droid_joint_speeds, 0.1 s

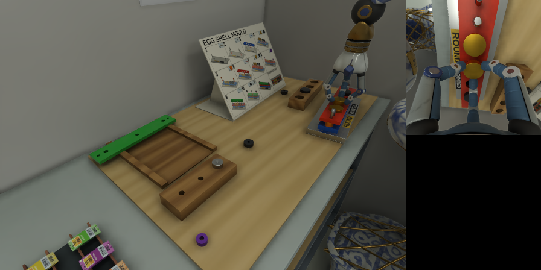R joints -30 15 -19 135 10 31 21, 368 65 95, 0 0 -100, 95 -32 0, 33, tips 0 -25 146, 22 12 146, -21 12 146. Torso joints 550. Base. Camera 204 861 425, 60 -58 -55, -72 -69 -5

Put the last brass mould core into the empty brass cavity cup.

[0.04, 0.10, 0.04, 0.00, 0.07, -0.09, -0.06, 0.87, 0.000, 0.000, 0.000, 0.000, 0.000, 0.000, 0.000, 0.000, 0.000, 0.000, 0.000, 0.000, 0.00]
